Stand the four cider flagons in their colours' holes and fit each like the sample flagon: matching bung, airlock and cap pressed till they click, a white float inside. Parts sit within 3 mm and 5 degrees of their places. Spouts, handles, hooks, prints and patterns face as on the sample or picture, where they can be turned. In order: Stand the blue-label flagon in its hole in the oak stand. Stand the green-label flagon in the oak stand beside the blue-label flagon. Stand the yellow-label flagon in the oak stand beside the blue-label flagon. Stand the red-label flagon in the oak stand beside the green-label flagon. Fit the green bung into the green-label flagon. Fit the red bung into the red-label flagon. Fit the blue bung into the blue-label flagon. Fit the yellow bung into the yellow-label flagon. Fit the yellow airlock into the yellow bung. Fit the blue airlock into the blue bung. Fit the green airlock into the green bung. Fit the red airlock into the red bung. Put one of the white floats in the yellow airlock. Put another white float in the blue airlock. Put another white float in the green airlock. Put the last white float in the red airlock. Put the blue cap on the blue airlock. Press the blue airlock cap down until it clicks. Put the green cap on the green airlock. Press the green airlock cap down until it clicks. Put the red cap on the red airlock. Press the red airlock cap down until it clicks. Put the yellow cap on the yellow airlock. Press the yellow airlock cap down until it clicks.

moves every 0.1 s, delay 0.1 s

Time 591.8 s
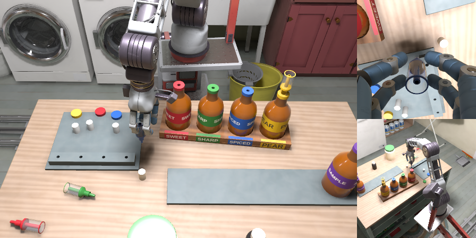C547 R484672410499600500478500402021t518482646i518519647m482522648r482478648e503571495

R548476516m500492498r500508498
R548476516m500492497r500508497
R547476516m500491497r500509497
R547476517
R547476517m500490497r500510497
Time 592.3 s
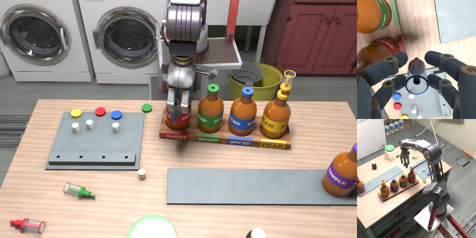C547 R507661418499600500478500402021t518482647i518519647m482521647r482479647e511565506

R548476516
R548476516m500489497
R548476516m500489496r500511496
R547476516
R547478516m500488496r500512496
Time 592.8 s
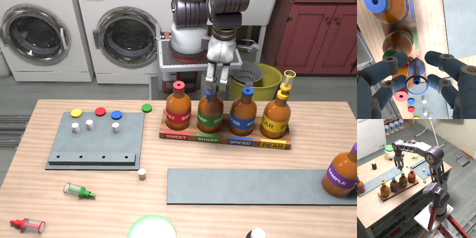C547 R534647428499600500478500402021t518482647i518519647m482521647r482479647e519561518

R548481516
R549489516m500487496
R547498516r500513496
R530502510
Rm500486496r500514496
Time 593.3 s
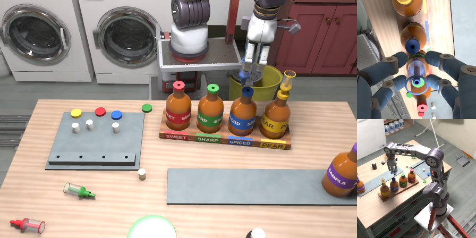C547 R558641437499600500478500402021t518482647i518519647m482521647r482479647e524560522

R500500500m500486495
Rm500485495
R500501500r500515495
R500507499499500499500m500485495
R499513498m500484495r500516495
